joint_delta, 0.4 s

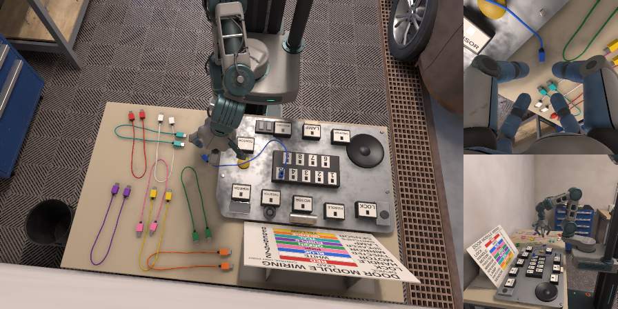R joints 23 -38 -13 133 26 65 77, 431 -92 147, -7 -21 -98, 8 -98 21, 49, tips 0 -34 157, 34 0 157, 0 34 157, -34 0 157. Torso joints 594. Base. Camera 830 6 1074, -38 -3 -93, -11 99 1

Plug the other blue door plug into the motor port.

R474536740461566450494501i500500500m500499500r500500500 B500500500
